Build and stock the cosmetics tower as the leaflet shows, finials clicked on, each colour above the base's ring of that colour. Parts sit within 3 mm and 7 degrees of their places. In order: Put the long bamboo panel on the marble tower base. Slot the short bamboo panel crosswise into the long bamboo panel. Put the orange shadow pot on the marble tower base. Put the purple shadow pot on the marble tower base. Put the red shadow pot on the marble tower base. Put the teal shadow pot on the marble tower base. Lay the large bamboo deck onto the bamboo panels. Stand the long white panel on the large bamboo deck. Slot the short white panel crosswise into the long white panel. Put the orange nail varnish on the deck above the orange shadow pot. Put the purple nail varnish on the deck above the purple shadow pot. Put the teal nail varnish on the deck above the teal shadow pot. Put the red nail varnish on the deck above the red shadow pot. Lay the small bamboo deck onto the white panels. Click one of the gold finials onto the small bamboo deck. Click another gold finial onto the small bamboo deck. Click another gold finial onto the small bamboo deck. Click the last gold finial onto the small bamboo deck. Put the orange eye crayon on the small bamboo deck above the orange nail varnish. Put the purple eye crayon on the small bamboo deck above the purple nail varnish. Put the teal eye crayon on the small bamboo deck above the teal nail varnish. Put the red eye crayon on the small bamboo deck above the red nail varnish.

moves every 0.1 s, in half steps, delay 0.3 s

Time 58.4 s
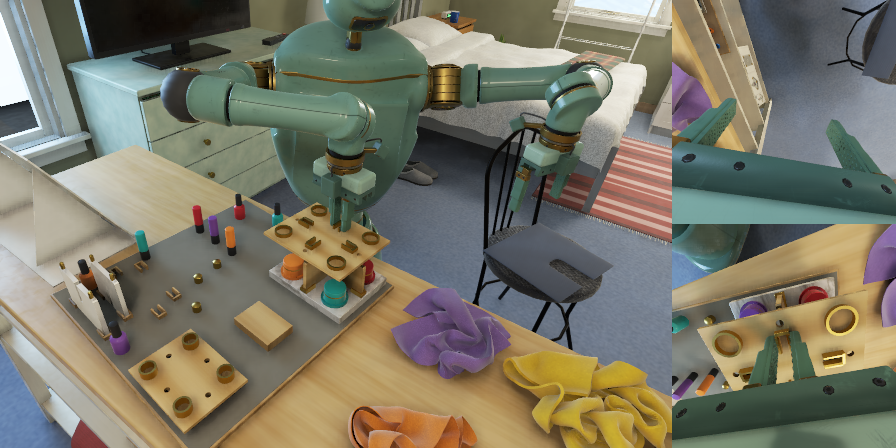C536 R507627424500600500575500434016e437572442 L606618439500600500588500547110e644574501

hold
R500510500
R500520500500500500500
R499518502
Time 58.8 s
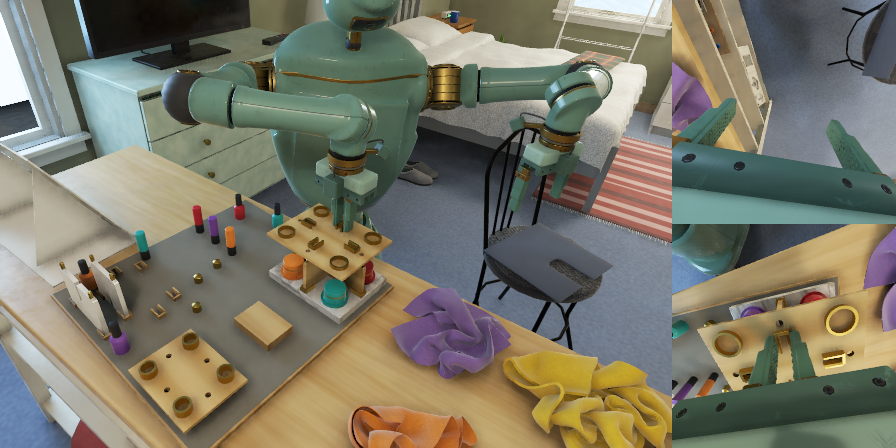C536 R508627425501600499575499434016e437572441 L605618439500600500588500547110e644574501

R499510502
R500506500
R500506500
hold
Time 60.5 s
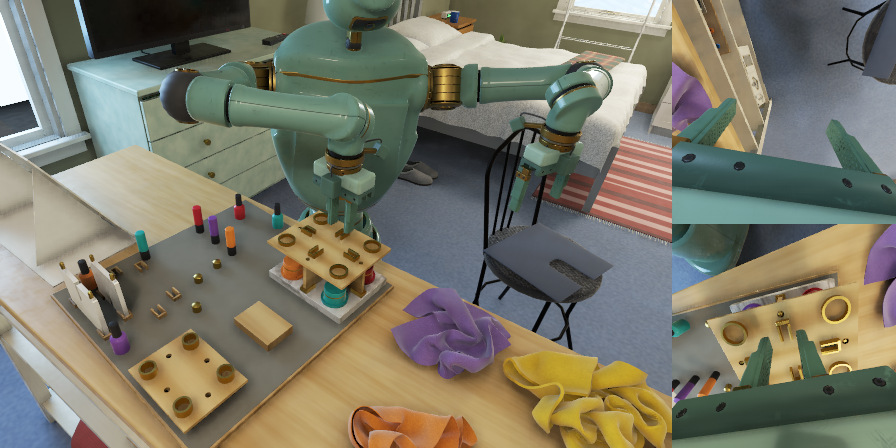C536 R505626424501600499572499431030e435571442 L606618439500600500588500547110e644574501

R411498469499538502500
R409500468500536500500
R409500468500536500500
R410500466499536502500
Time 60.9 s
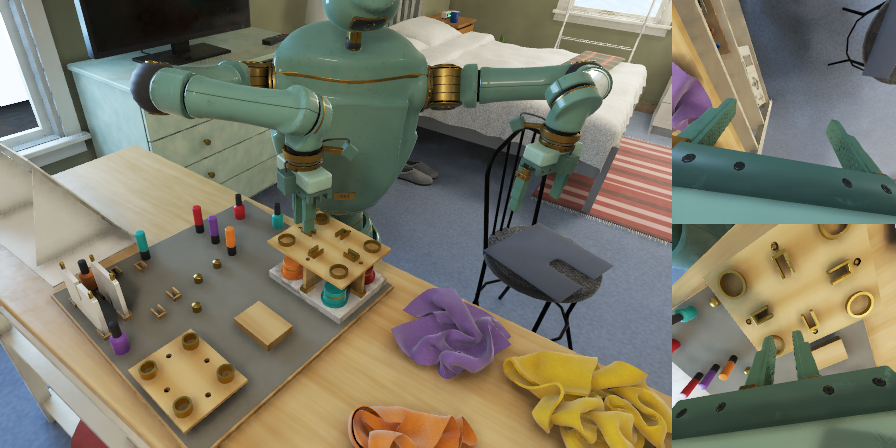C536 R487622417501600499552499415021e421570447 L606618439500600500588500547110e644574501

R412500467499536502500
R411500469499536502500
R411502469499538502500
R411502469502538501500
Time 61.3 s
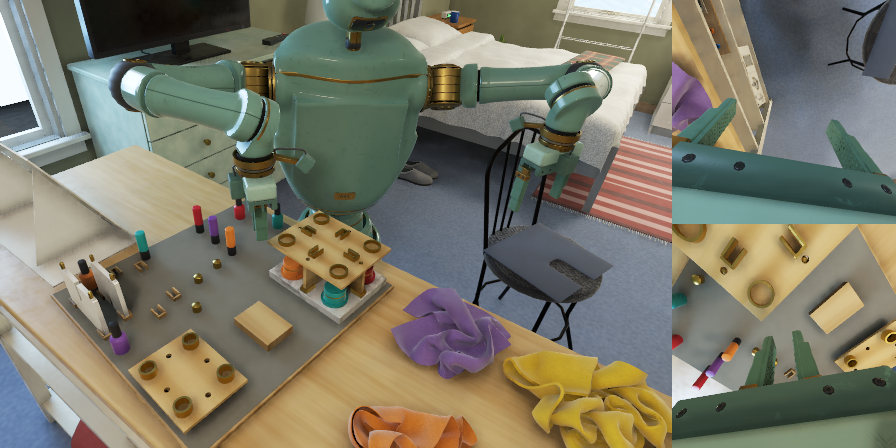C536 R467622410501600499527499404021e409572453 L605618439500600500588500547110e644574501

R412500467500536500500
R409500468499536502500
R409500468499536502500
R411500469499536502500
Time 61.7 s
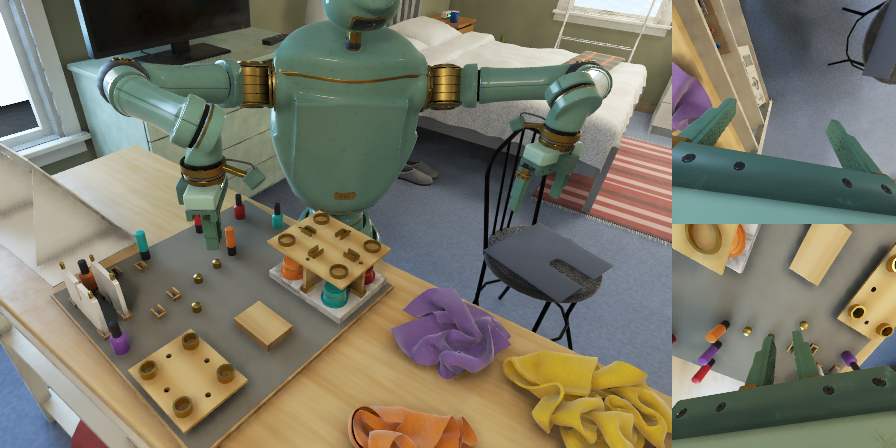C536 R448623403501600500499500400021e402573458 L605618439500600500588500547110e644574501

R412502467499536502500
R412502467499536502500
R412504467499536502500
R411508469499538502500
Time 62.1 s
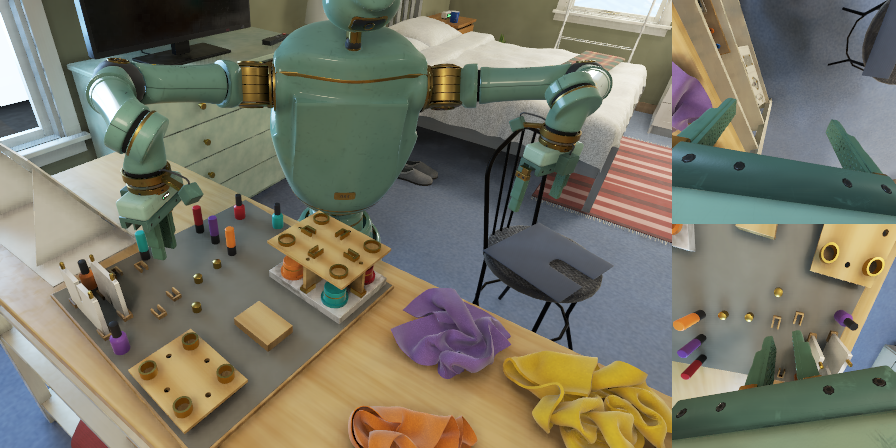C536 R429623395501600500472500404021e398574461 L605618439500600500588500547110e644574501

R415510470499536502500
R432516475497528501500
R454522481497518501500
R476514490499510502500
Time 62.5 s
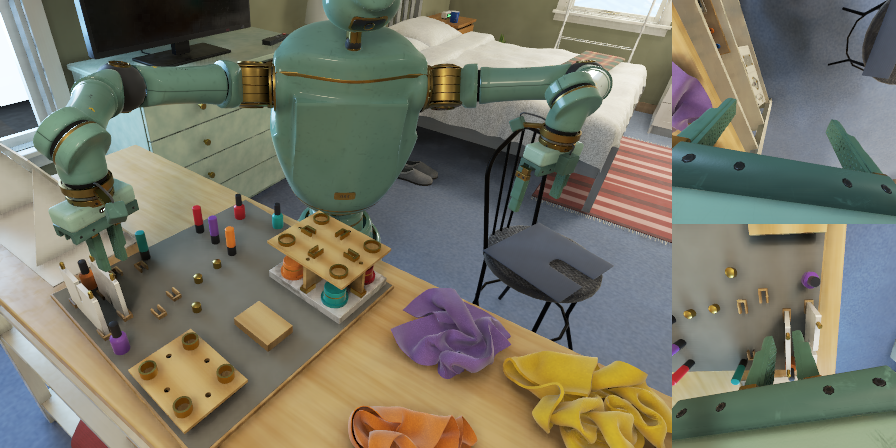C536 R410624388501600500446500416021e399576460 L605618439500600500588500547110e644574501

hold
hold
R500498500
hold
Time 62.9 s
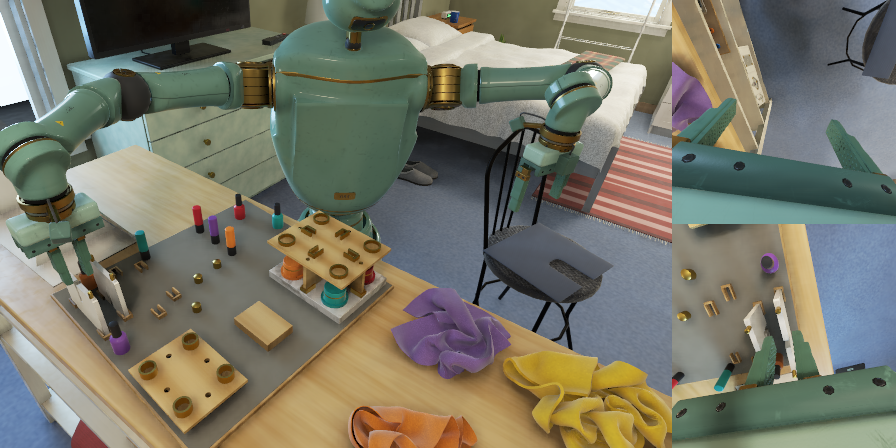C536 R398628384501600500434500425021e402578457 L605618439500600500588500547110e644574501

hold
R502508501
R502520501
R502530501
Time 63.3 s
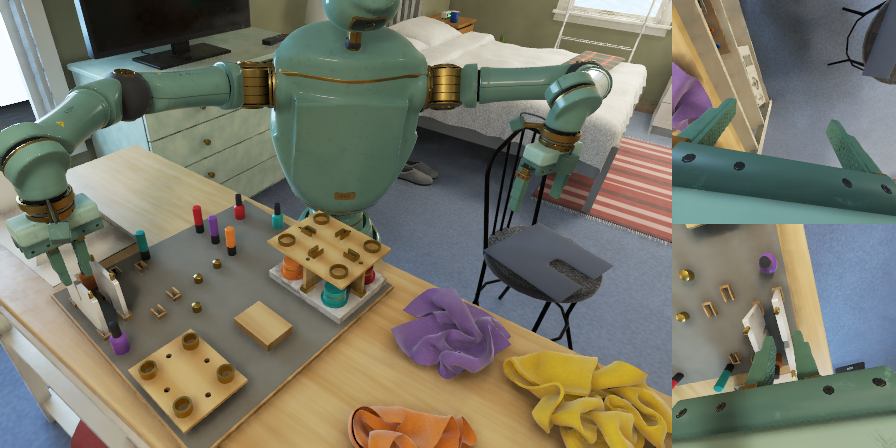C536 R398628384500600500434500425021e402578457 L605618439500600500588500547110e644574501

R501536503
R499538502
R499536502499500497500
R500524500
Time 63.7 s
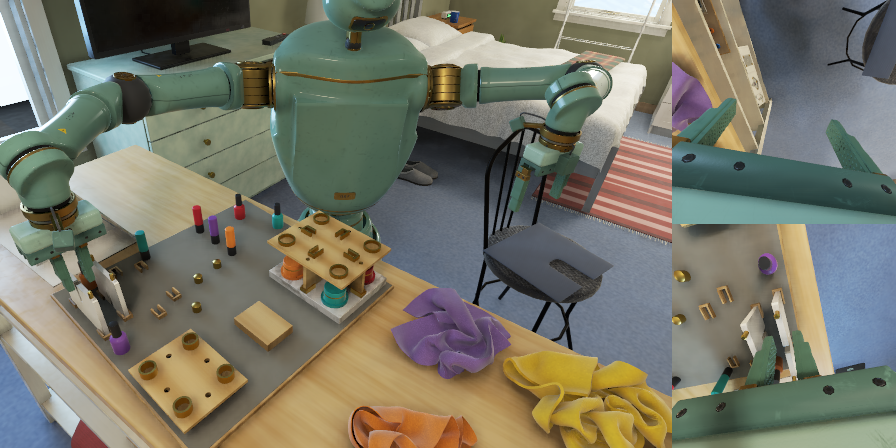C536 R399631384500600500434500425021e402580457 L605618439500600500588500547110e644574501

R500510500500500500478
R501502503
R501502503
hold
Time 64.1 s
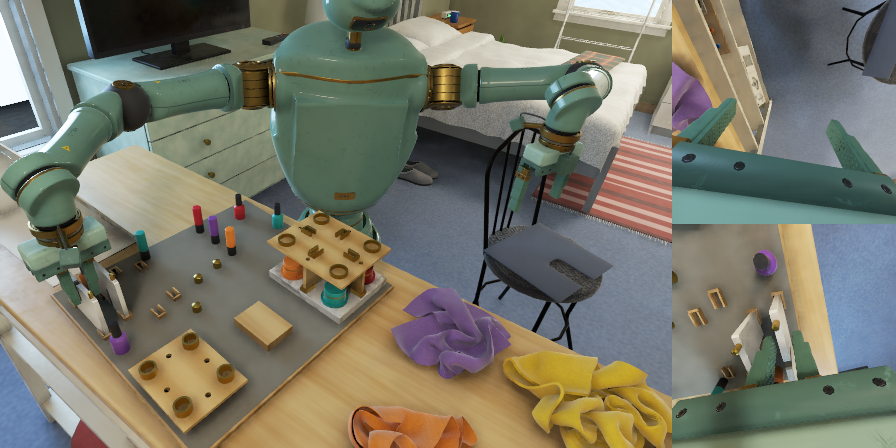C536 R399639384501600499434500425021e401584457 L605618439500600500588500547110e644574501

hold
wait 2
R499480502
R499456502
R504426501
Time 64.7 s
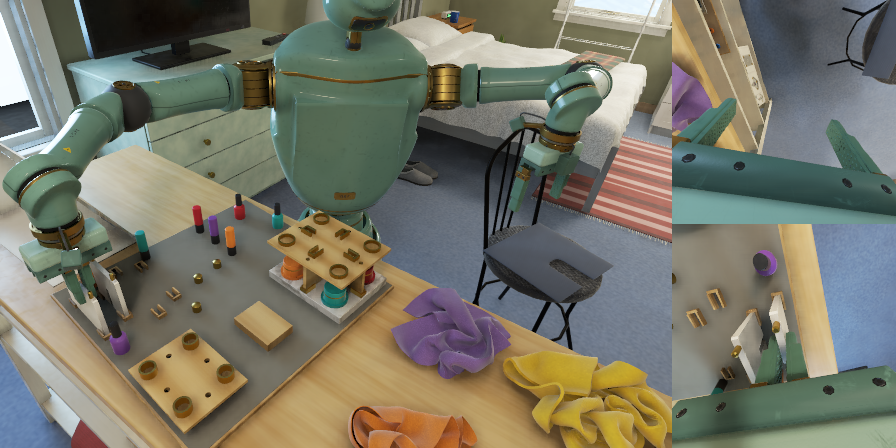C536 R399640384500600499434500425007e401584457 L606618439500600500588500547110e644574501

R511408504
R525400508
R540404512
R560416518
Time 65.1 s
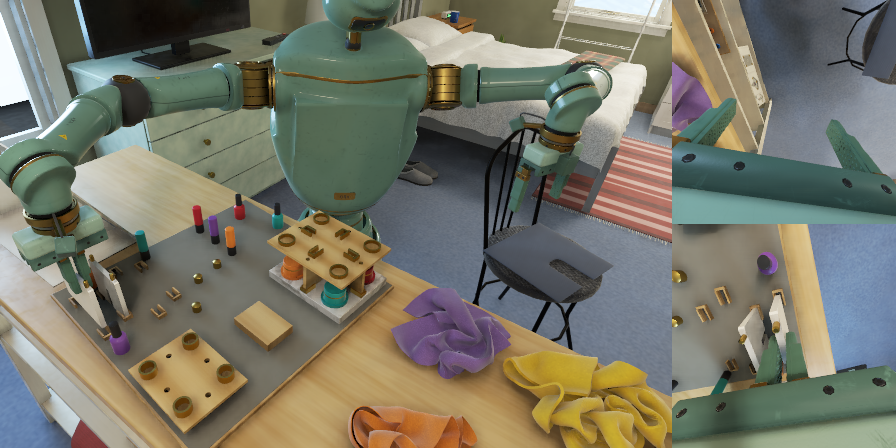C536 R399631384501600499434500425007e401580457 L605618439500600500588500547110e644574501

R577432522500500500500
R589452525
R596470528
R602486530
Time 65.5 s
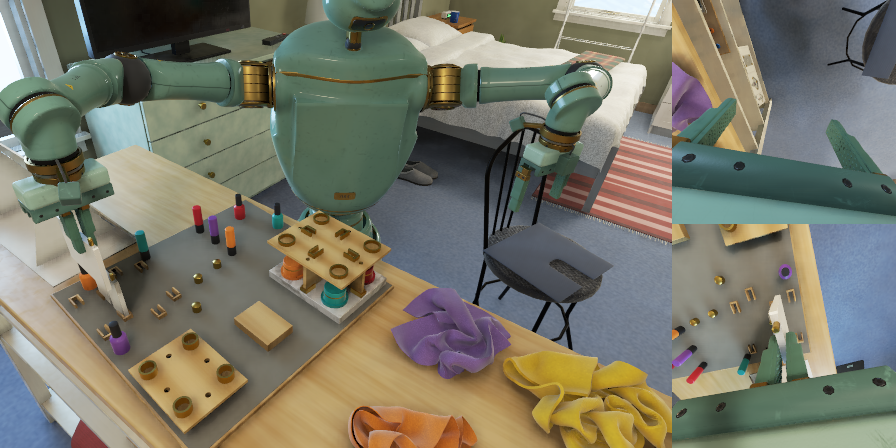C536 R407611387500600499434500425007e403570458 L605618439500600500588500547110e644574501

R604494531
R604500531
R604502531
R605502529
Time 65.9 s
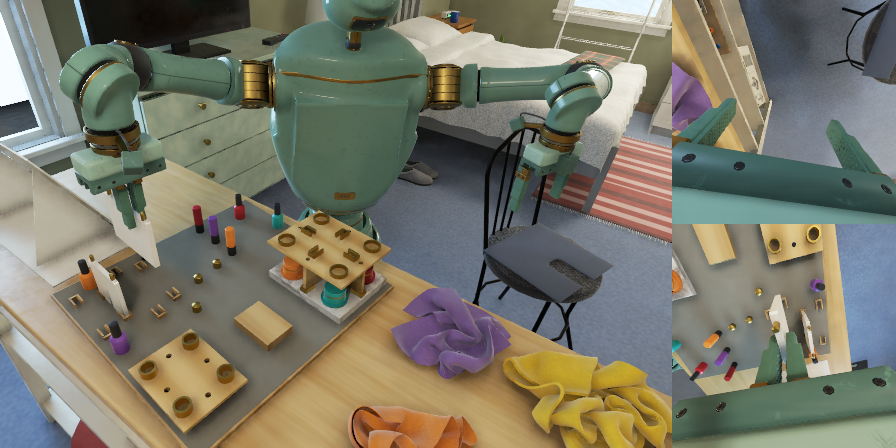C536 R427604392500600499434499425007e404565459 L605618439500600500588500547110e644574501

R605504529
R605504529e538508470
R604502531
R604502531
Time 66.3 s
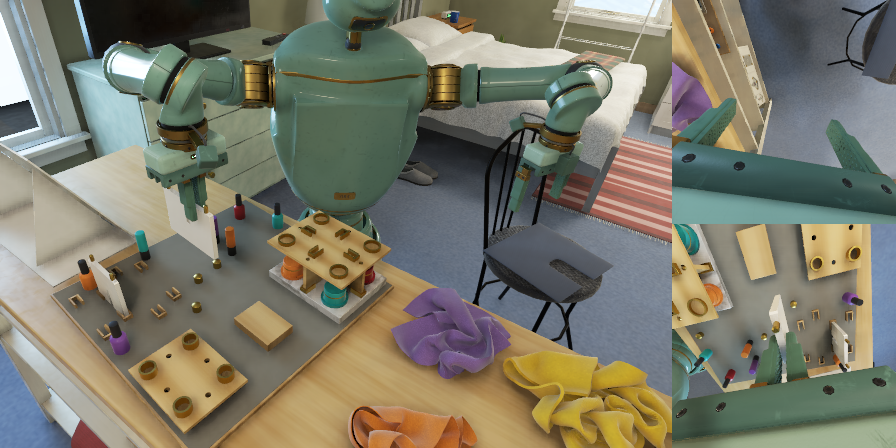C536 R449604398500600499434499425007e408565456 L605618439500600500588500547110e644574501

R604502531
R604504531
R602508530
R600512530
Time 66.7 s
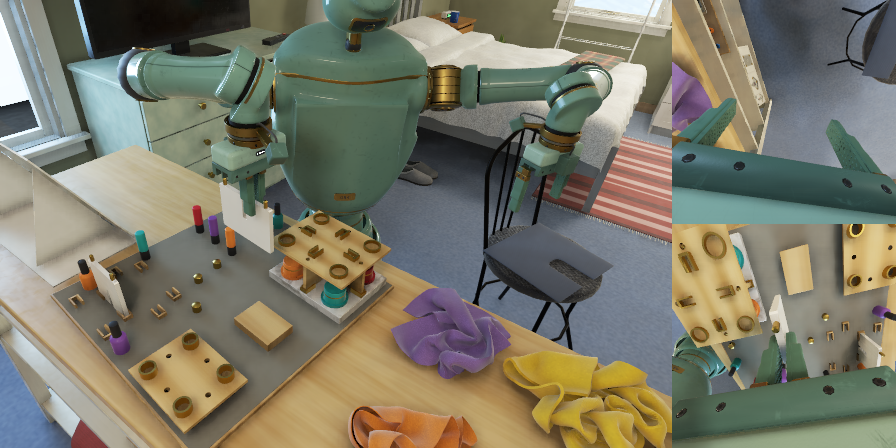C536 R472605404500600499434499425007e418566450 L605618439500600500588500547110e644575501

R595514527
R575520522
R550524516
R523516507
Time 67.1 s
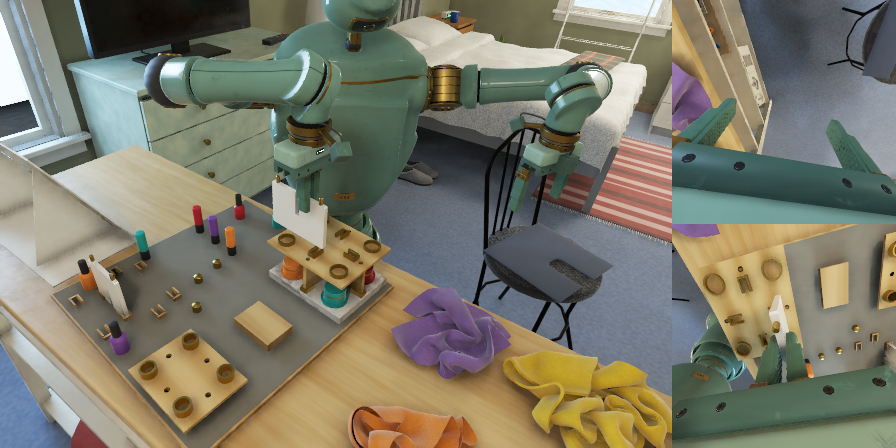C536 R494607411500600500434500425007e431566444 L606618439500600500588500547110e644575501

hold
R499498502
hold
R499500502
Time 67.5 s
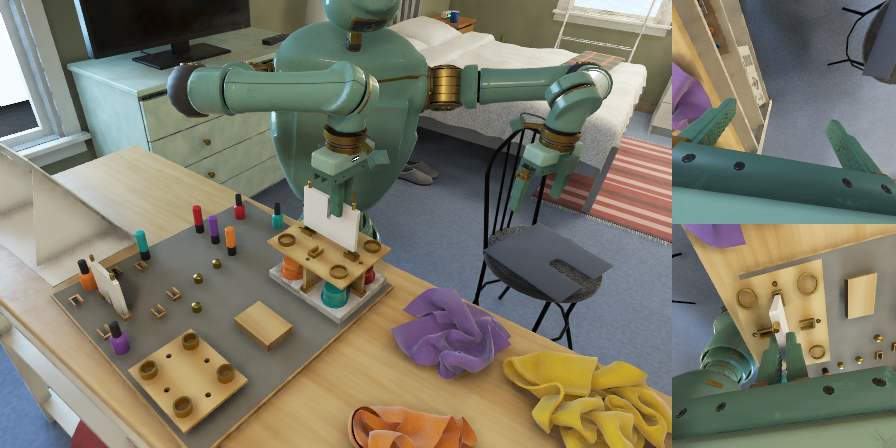C536 R506612414500600500434500425007e440569442 L606619439500600500588500547110e644575501

R499506502
R499510502
R499510502
R499510502
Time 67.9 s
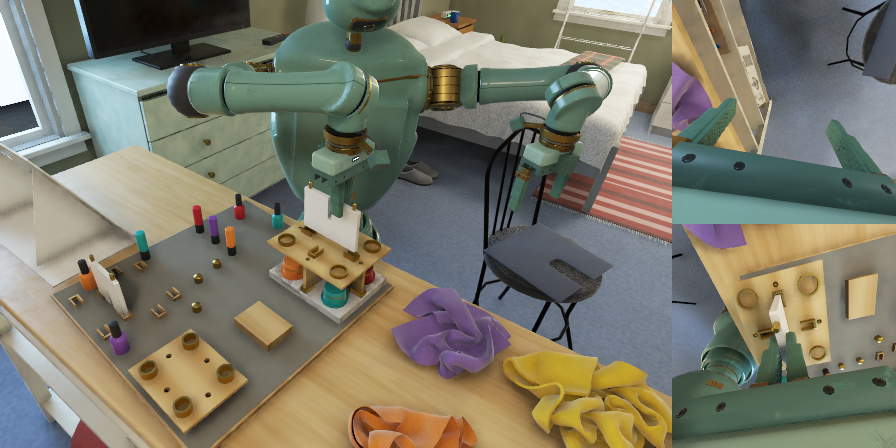C536 R506612414500600500434500425007e440569442 L606618439500600500588500547110e644575501

R499512502
R499514502
hold
hold
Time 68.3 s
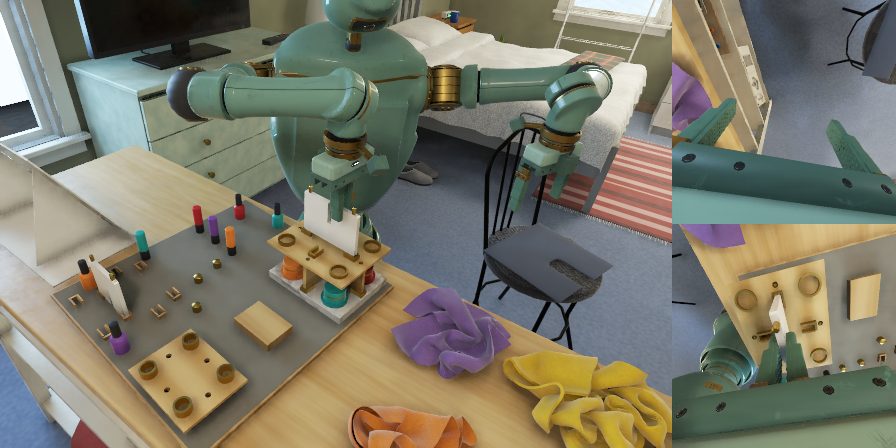C536 R506614414500600500434500425007e439571441 L606618439500600500588500547110e644575501

hold
R499500502501500498515
hold
hold
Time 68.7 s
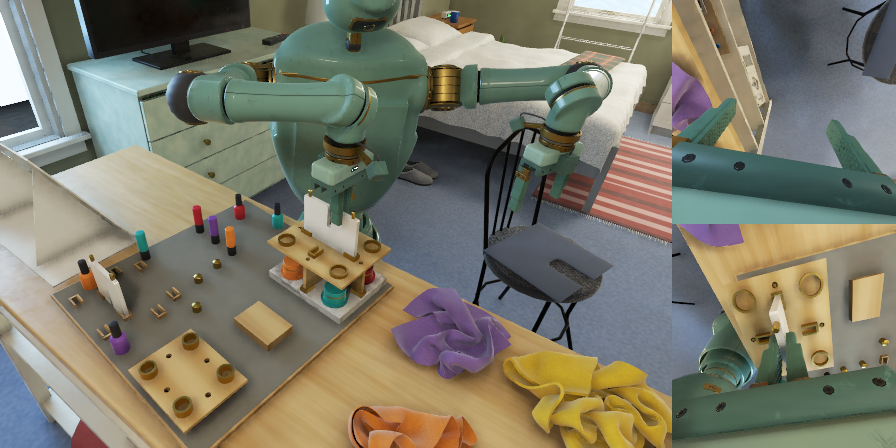C536 R506616414500600500434500425007e439572441 L606618439500600500588500547110e644575501

hold
R500492500
R500478500499500502500
R496464500
R489456500
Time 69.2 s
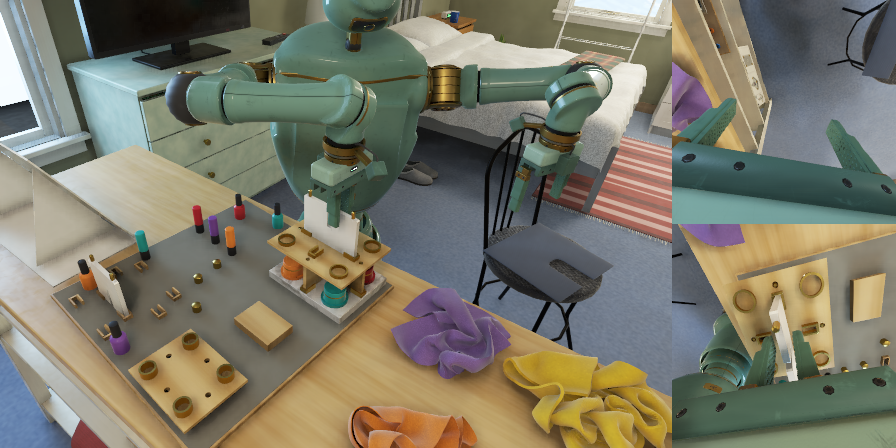C536 R506616414501600500434501425022e439572441 L606618439500600500588500547110e644575501

R472460495
R450472491
R430486487e448502511
R416496483e436510515
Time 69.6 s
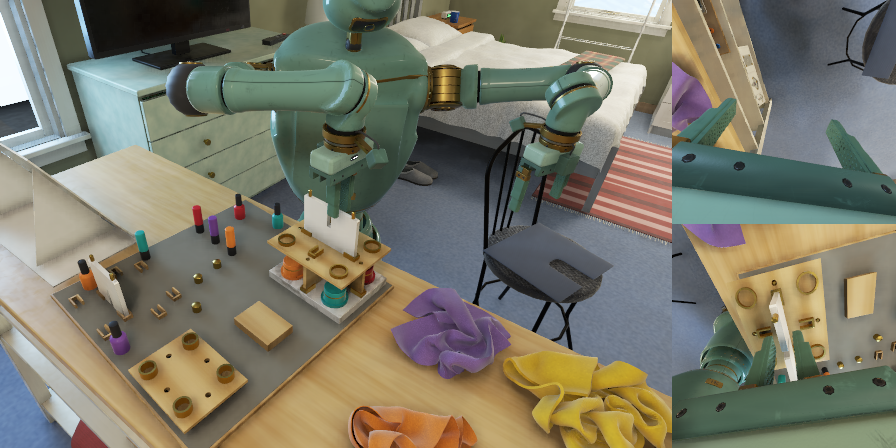C536 R505610414500600500434500425022e439568442 L606618439500600500588500547110e644575501

R407506480e434508519
R401514479
R396518480
R394522479
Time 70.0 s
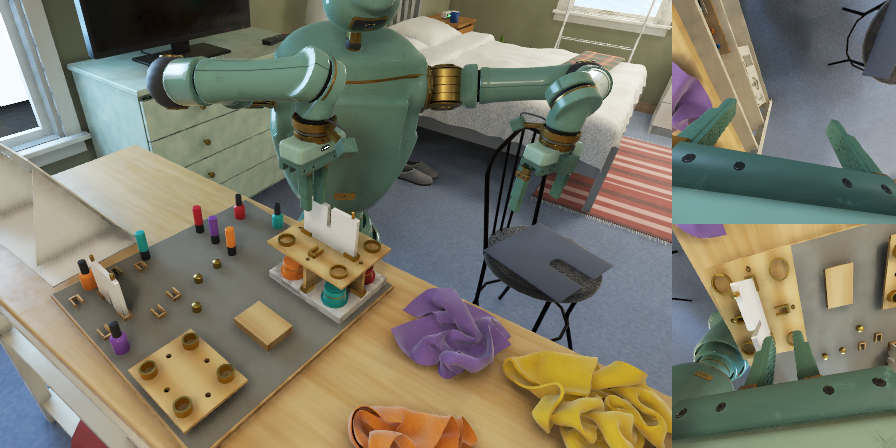C536 R491606411501600500434500425022e429567445 L606618439500600500588500547110e644575501

R397522478
R397522478
R396522480
R398522480
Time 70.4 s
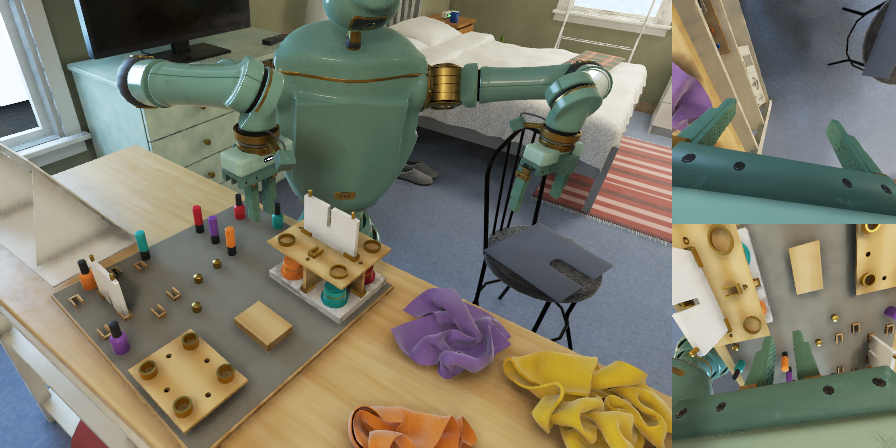C536 R469610406501600500434500425022e413569451 L606618439500600500588500547110e644574501

R399522479
R397522478
R401522479
R406522482
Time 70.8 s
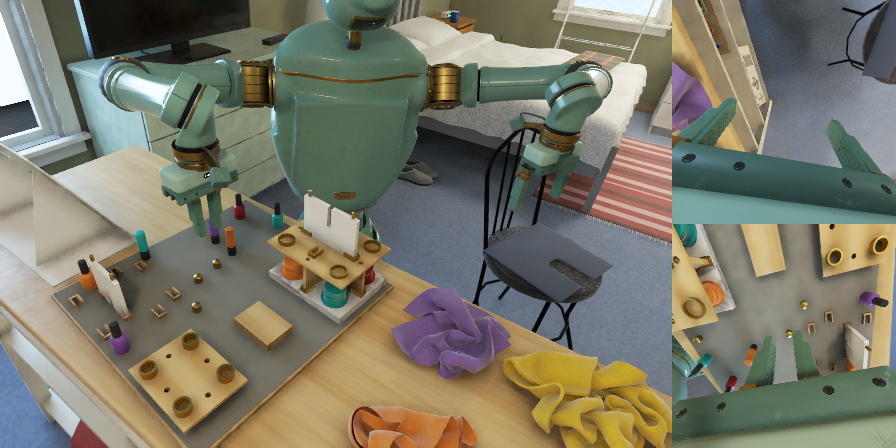C536 R446615401501600500434500425022e402573458 L605618439500600500588500547110e644574501

R416522483
R424520485
R434518486
R444518488
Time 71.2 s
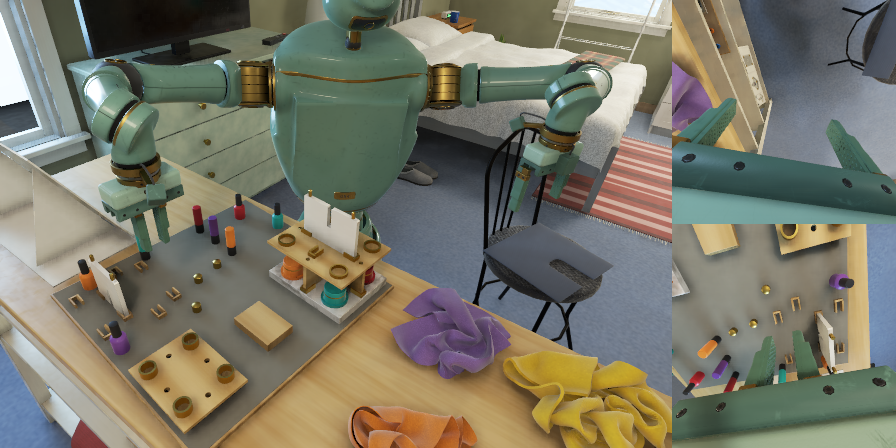C536 R425620397501600500434500425022e396575463 L605618439500600500588500547110e644574501

R458520492
R470520494
R480514496
hold
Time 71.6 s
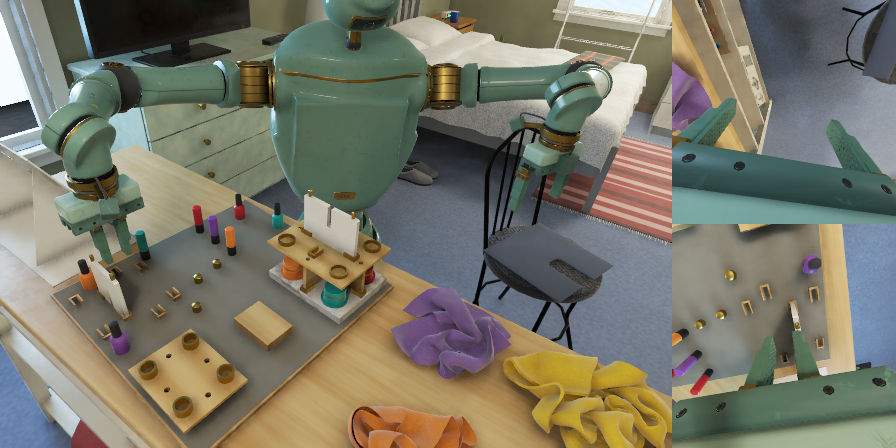C536 R410625394501600500434500425022e394577464 L605618439500600500588500547110e644574501

hold
hold
R500512500
R500528500
